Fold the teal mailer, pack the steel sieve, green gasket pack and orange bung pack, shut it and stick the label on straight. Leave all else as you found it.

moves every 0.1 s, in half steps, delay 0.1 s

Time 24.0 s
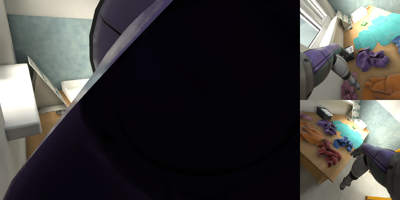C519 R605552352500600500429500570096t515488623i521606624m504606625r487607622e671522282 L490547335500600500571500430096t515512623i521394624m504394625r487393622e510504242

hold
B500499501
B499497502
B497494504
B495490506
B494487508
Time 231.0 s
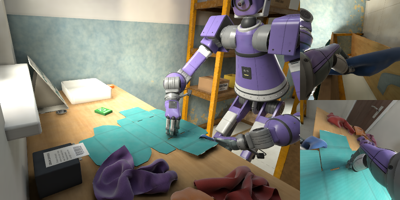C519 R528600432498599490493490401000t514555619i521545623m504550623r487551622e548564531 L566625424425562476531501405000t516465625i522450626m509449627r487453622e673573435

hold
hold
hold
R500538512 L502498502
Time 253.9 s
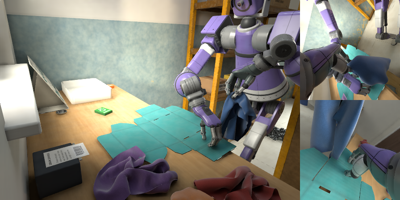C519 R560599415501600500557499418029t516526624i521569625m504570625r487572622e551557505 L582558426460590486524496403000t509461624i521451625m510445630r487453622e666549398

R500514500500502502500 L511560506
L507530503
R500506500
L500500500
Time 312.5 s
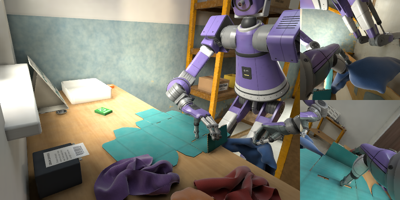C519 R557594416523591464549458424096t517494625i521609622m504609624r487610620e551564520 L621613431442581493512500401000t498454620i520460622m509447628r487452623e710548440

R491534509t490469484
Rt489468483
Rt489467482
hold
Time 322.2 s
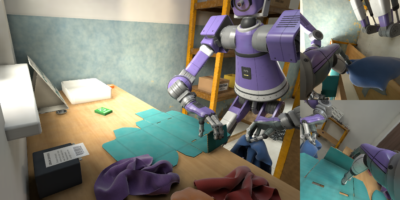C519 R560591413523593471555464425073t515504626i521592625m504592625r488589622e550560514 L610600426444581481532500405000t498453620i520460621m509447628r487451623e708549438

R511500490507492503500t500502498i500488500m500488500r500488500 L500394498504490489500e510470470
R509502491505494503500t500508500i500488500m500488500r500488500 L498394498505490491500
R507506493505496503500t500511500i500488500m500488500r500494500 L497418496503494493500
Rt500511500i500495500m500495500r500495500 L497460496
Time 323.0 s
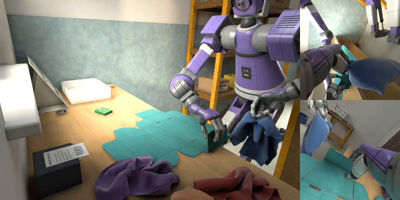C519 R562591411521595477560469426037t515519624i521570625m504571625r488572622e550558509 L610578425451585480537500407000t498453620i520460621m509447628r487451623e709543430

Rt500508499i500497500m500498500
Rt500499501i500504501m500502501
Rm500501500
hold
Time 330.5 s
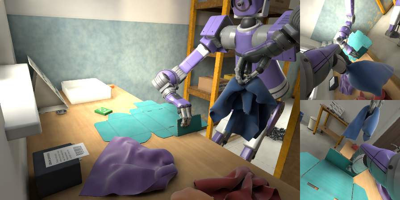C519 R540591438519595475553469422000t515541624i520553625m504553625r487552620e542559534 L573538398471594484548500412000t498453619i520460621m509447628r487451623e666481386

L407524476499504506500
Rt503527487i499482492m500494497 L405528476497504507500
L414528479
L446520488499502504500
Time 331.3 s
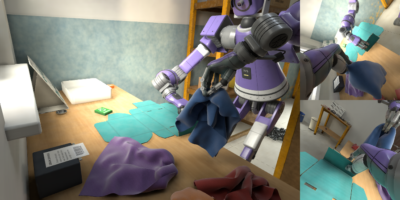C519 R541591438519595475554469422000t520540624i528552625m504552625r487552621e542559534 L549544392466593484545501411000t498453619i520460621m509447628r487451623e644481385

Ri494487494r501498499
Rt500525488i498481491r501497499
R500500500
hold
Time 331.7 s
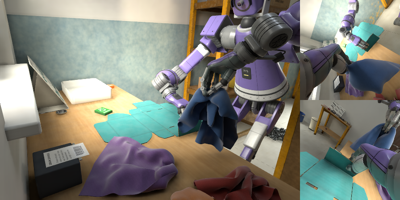C519 R540591438519595475554469422000t517542623i523554626m503554625r487553621e542559534 L549544392466593484545501411000t498453619i520460621m509447628r487451623e644481385

Ri496482492
hold
Ri495484493r501497499
Rt497526487i492486494
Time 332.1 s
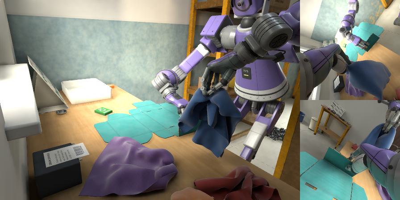C519 R540591438519595475554469422000t519541624i528553625m504553625r488552621e542559534 L549544392466593484545501411000t498453619i520460621m509447628r487451623e644481385

Le504508497
Ri496482491r500496498 Le509526493
Ri498480490 Le506542489
Le511542490
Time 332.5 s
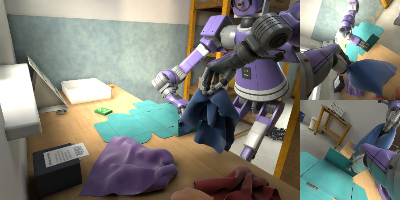C519 R540591438519595475554469422000t516541623i523554626m503553625r488553621e542559534 L549544392466593484545501411000t498453619i520460621m509447628r487451623e645486383

Ri496482492 Le509538493
Le503542491
Rt500525488i498481491 Le503542493
Ri500480490e498504500 Le501540496
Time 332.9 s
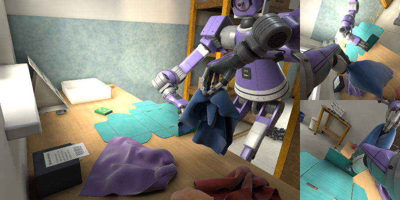C519 R540591438519595475554469422000t515541623i519554626m503553625r487552621e542559534 L549544392466593484545501411000t498453619i520460621m509447628r487451623e646494382

R500502500500500500500 Le502542498
R500500500 Le498538498
Le500542500
hold
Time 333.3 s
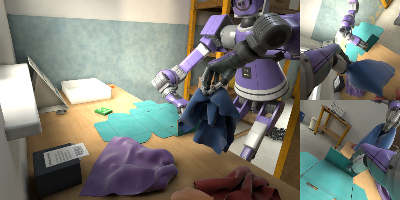C519 R540591438519595475554469422000t515541623i520553625m504553625r487552621e542559534 L549544392466593484545501411000t498453619i520460621m509447628r487451623e646503381

hold
L500500500
hold
hold
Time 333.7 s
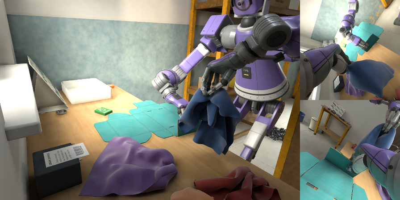C519 R540591438519595475554469422000t515541623i520553625m504553625r487552621e542558534 L549544392466593484545501411000t498453619i520460621m509447628r487451623e646504382

hold
L502542498500502498500
L503586495501504496500e496508501
L503602495501506494500e486496500
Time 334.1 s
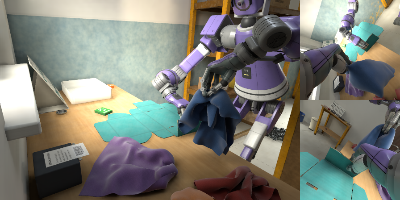C519 R540591438519595475554469422000t515541623i520553625m504553625r487552621e542559534 L549551392467593484544500410000t498453619i520460621m509447628r487451623e645505382

L501592496501506496500e480496501
L502588500501506496500e474504502
L503582504501506496500e476508504
L501576506501504496500e472508504
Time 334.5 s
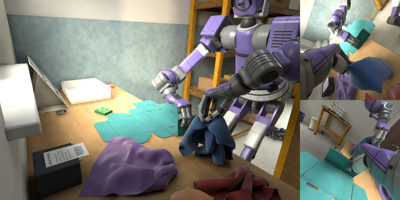C519 R540591438519595475554469422000t515541623i520553625m504553625r487552621e542559534 L550571391470594487540500408000t498453619i520460621m510447628r487451623e640506382

L501568508501502496500e472504504
L501560506501502496500e472506504
L499550504501502496500e475510506
L499546506501500496500e477514506
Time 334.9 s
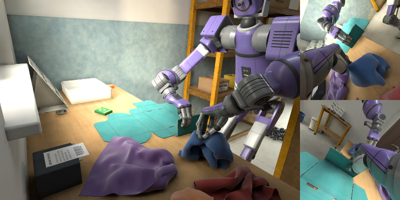C519 R540591438519595475554469422000t515541623i520553625m504553625r487552621e542559534 L550585393473596489538500407000t498453619i520460621m510447628r487451623e634508383

L499534504
L501520504500500498500
L500506502
hold
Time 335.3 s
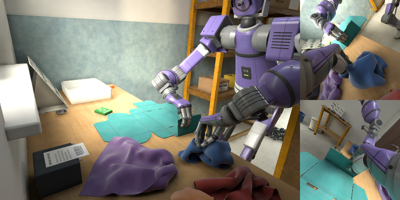C519 R540591438519595475554469422000t515541623i520553625m504553625r487552621e542559534 L550591394475596489538500407000t498453619i520460621m510447628r487451623e632509384

hold
hold
L478496499
L455494499
L449498500
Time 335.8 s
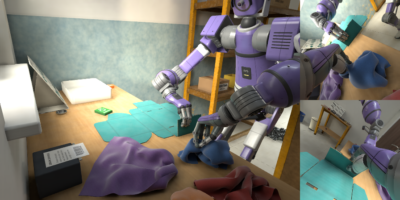C519 R541591438519595475554469422000t515541623i520553625m504553625r487552621e542559534 L546590393475596489538500408000t498453619i520460621m510447628r487451623e628510385

L457504498502500498500
L463518498501500496500
L469528497501500496500t518477490i499509495e449512524
L482520499501500496500t516488496i500499500m495507495r500495500
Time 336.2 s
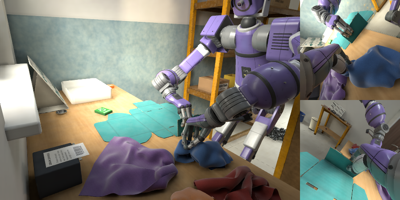C519 R540591438519595475554469422000t515541623i520553625m504553625r487552621e542559534 L538594393477597491538500407000t498453619i520460621m510447628r487451623e617513389

Rt501524489i499479490 Lt511510503i501479505m495490498r499483500
Lt515527505i501470504m497478498r500474500
Lt516531506i501468502m498480497r500477499
Ri498481491 Lt514528502m498485497r502483498
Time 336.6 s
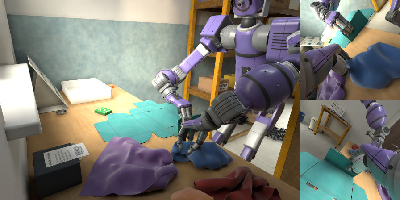C519 R540591438519595475554469422000t515541624i521553626m504553625r487552621e542559534 L537595393478597491538500407029t511474624i521433626m505428626r486428622e616513390

Lt506512500m498491497r503489498
Lt501502500m498494498
Lt498497500
Lt498495500m499496500r501499500
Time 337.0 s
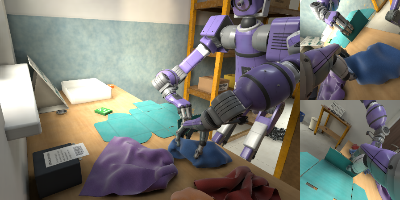C519 R540591438519595475554469422000t516541624i522553626m504553625r487552621e542559534 L537595393478597491538500407049t516485624i521423625m504418624r488418620e616513390

Lt500492499i500503500m500500501r500507501
Lt500489498i500506499m500503501
L500498500t501487498i500508499m500505501r500507501
L502482502500500502500t500491499r500504500
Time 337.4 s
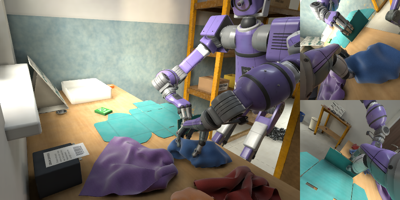C519 R540591438519595475554469422000t516541624i522553626m504553625r487552621e542559534 L537594393478597491538500407034t515473623i521428625m504420625r487424621e616513390

L507464503499500504500t500497500i500502500m500502500r500504500
L510450502499500504500t500501501m500502500r500504500
L515442504499500504500t500503501r500504500
L521434505497500507500t500503501r500503500
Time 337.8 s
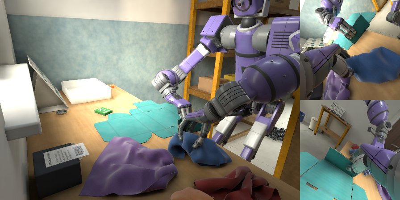C519 R540591438519595475554469422000t516541624i522553626m504553625r487552621e542559534 L539585393475596489538500407029t516471623i521430625m504423625r487428622e622506387

L529426506497500509500t500503501r500503500
L535420507497500509500i500499501
L538422508497500507500
L525450506t500501500
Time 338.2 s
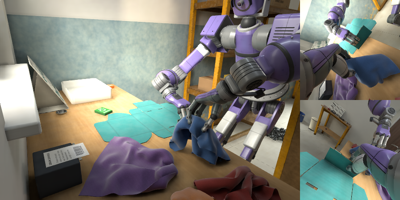C519 R540591438519595475554469422000t516541624i522553626m504553625r487552621e542559534 L546568395469594486538499408032t515474624i521429625m504423625r487431622e635496383

Lm500501500
hold
hold
hold
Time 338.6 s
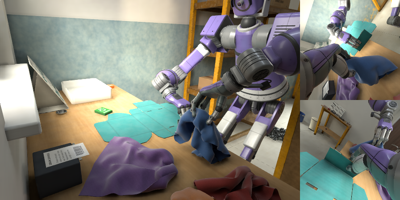C519 R541591438519595475554469422000t516541624i522553626m504553625r487552621e542559534 L547566395469594487538499408033t515475624i521429626m504424625r487431622e636495383

hold
hold
hold
hold
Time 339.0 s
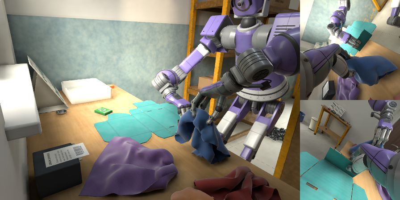C519 R540591438519595475554469422000t516541624i522553626m504553625r487552621e542559534 L547566395469594487538499408033t515475624i521429626m504424625r487431622e636495383

Ri497480490
Lt500501500
hold
hold
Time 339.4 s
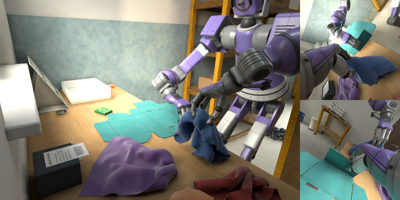C519 R540591438519595475554469422000t516541624i522553626m504553625r487552621e542559534 L547566395469594487538499408033t515475624i521429626m504424625r487431622e636495383

L491526493502500498500
L479562485503500493500
L477576479504500489500t500501500i500499500m500499500r500499500
L481572481504500489500t500502500m500501500r500497500
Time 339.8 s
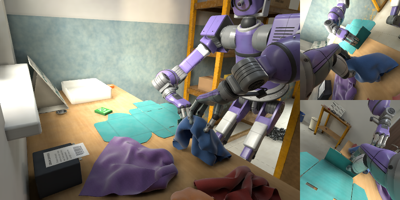C519 R540591438519595475554469422000t516541624i522553626m504553625r487552621e542559534 L543576393474596489538500407034t515476624i521429626m504424625r487431622e629501384

L487564480504500489500t500509500i500492500m500497500r500490500
L494558477504500489500t500504500i500497500m500502500r500495500
L498540476503500491500t500508501i500494500m500496501r501491500
L501518482501498496500t500502501i500499500m500499501r501495500
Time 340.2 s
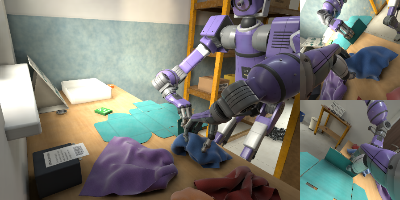C519 R540591438519595475554469422000t516541624i522553626m504553625r487552621e542559534 L542588388481598493538500407044t515482624i521424626m504423625r487424622e620510387

L505506483499498496500t500507500i500493500m499492500r501489500
L505502483499500496500t500500499i500499500m499498500r500495500
L505502483t500505500i500495500m499494500r500491499
L506502485502500498500t500502500i500499500m499498500r500495499
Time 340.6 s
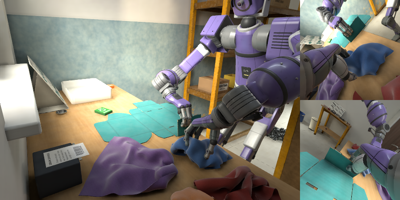C519 R540591438519595475554469422000t516541624i522553626m504553625r487552621e542559534 L543589384483598493538500407053t515486624i521420626m504416626r487416622e619511388

L506500489t500508500i500493500m500492499r501490499
L503500493t500511500i500489500m500488499r501486499
Lt500516500i500485500m500482498r501482498
L500500498t500516500i499486500m499479498r501479497
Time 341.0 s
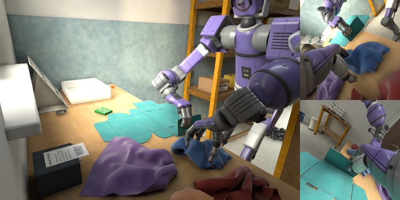C519 R540591438519595475554469422000t516541624i522553626m504553625r487552621e542559534 L544589383484598493538500408079t515499625i521407626m504401625r488401620e619511388

Lt500517496i500483496m499477494r501477494
Lt500514494i500486494m499480492r501479492
Li500489495m499487493r501485493
Rt501524489i497479489 Lr501493496
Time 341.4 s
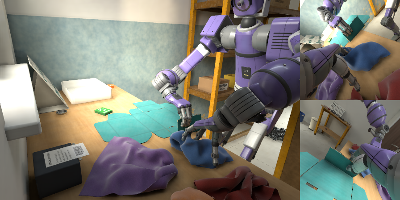C519 R540591438519595475554469422000t516541624i522553626m504553625r487552621e542559534 L544589383484598493538500407096t515518619i521392623m504376617r487375613e619512388

Lm499500500r501500499
Li500495497m499504502r501504502
Lm499507503r501506503
Lt501501500m499508503r501507504
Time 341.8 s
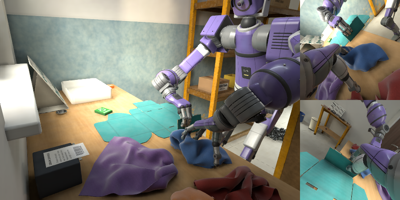C519 R540591438519595475554469422000t516541624i522553625m504553625r487552621e542559534 L544589383484598493538500407096t515519619i521389622m504378618r487377614e619511388

Lt502501500m499508503r501508503
Lm499507503r501507503
Lm499505502r501506502
Lt499500500m499503501
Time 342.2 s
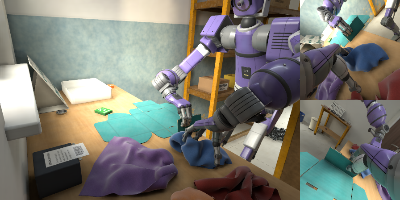C519 R540591438519595475554469422000t516541624i522553625m504553625r487552621e542559534 L544589383484598493538500407096t517519619i521389622m504387621r488386617e619511388

Lm499500500r500501500
Li501497498m500499500
Lt499498502i501500500m500501501r500515503
Lt500494503i502503501m501504502r500546496
Lt500494503i502504501m502506503r502568469
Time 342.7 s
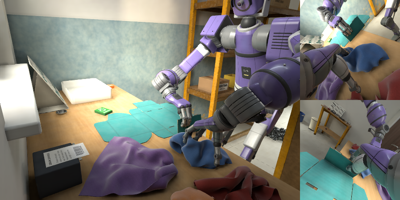C519 R540591438519595475554469422000t516541624i522553625m504553625r487552621e542559534 L544589383484598493538500407096t515517621i522392623m504389623r487406620e619511388

Lt500495502i502502501r503555452
Lm501503502r503526459
Lr501505480
Lr500501493
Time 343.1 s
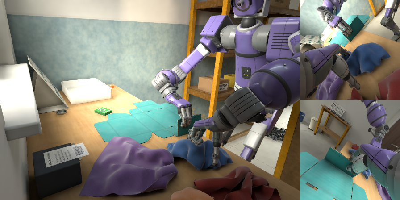C519 R540591438519595475554469422000t516541624i522553625m504553625r487552621e542559534 L544589383484598493538500407096t515512623i524395624m506394625r490460572e619511388

Lr500500495
Lt500496501i500501500r500499496
Lt500494502i500503501r500499497
L502498498t500490502m500503500r500499498
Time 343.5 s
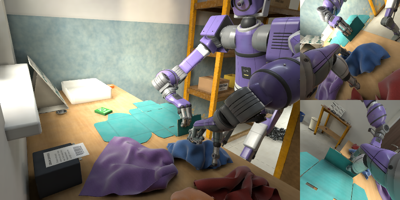C519 R540591438519595475554469422000t516541624i522553625m504553625r487552621e542559534 L544589383484598493538500407096t515509624i524396625m506394625r490460567e619511388

L502496498t500494501i500505501r500500499
L502496498t500496500i500506500m500505500
L500496498t500498500i500510500m500509500
L500496498t500497500i500504500m500512500
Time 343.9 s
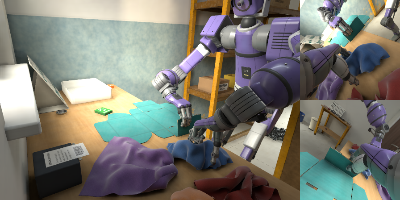C519 R540591438519595475554469422000t516541624i522553625m504553625r488552621e542559534 L544588382484598493538500407085t515502625i523404626m506400625r490460566e619511388

Lt500492500i500507500m500512500
L502498500t500491500i500504500m500505500
Lt500490500i500507500m500506500
L500498498t500492500i500509500m500505500
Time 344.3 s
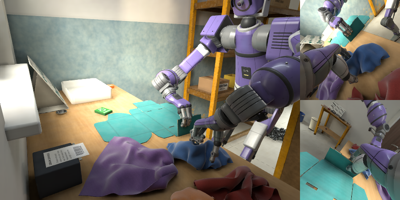C519 R540591438519595475554469422000t516541624i522553625m504553625r488552621e542559534 L545588382484598493538500407067t515493625i523411626m506411625r490460566e619511388

Lt500498500i500504500
L500500500t500498500i500504500m500505500
Li500501500m500501500
Ri497478489 Lt500490499i500505500m500505499r500500498
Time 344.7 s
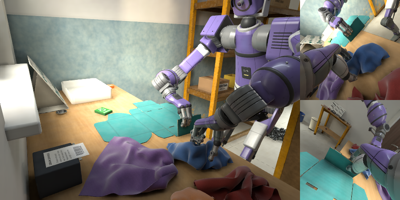C519 R540591438519595475554469422000t516541624i522553625m504553625r488552621e542559534 L545588382484598493538500407057t515489625i523417626m506417626r490460566e619511388

Lt500501500i501500500m500501500r500500501
Lt500493499i500505499m500506499r500500499
Lt500499500i500503500m500503500r500500501
Li500501500m500501500
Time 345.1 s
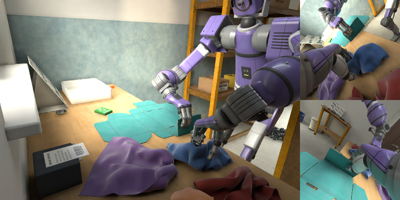C519 R540591438519595475554469422000t516541624i521553625m504553625r487552621e542559534 L545588382484598493538500407047t515483624i524421625m506421625r490460565e619511388

Lt500492499i500504500m500503500r500500499
Lt500501500i500501500m500501500r500500501
hold
Lr500500501
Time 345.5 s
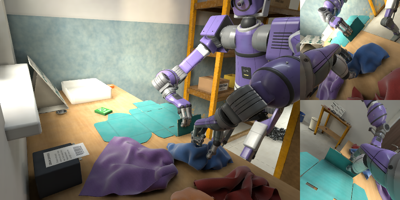C519 R540591438519595475554469422000t516541624i521553625m504553625r487552621e542559534 L545588382484598493538500407044t515482624i524423625m506422625r490460566e619511388

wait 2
Li500499500
Lt518491500i501489500m501494502r500500502
Lt543470492i502468494m500479504r500500519
Lt552448476i502450484m499447494r496470549
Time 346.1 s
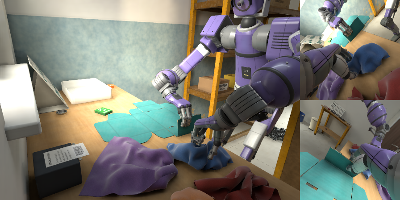C519 R540591438519595475554469422000t516541624i521553625m504553625r487552621e542559534 L545588382484598493538500407048t535475624i525409625m506414628r490461571e619511388

Lt534435460i502449474m498442484r493418543
Lt498438456i501467478m498451475r493399510
Lt484461472r496426482
Lt486483487i500495494m500489489
